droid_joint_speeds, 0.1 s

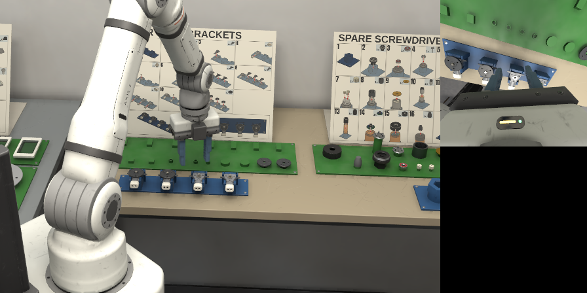R joints -21 30 115 1 34 -43, 505 174 65, 1 1 -100, 89 -45 1, 50. Torso joints 480. Base. Camera -545 -913 1024, 62 59 -52, 70 -71 2

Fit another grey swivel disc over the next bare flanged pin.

[0.26, 0.27, -0.53, -0.06, 0.30, -1.55, 0.54, 0.000, 0.000, 0.000, 0.00]
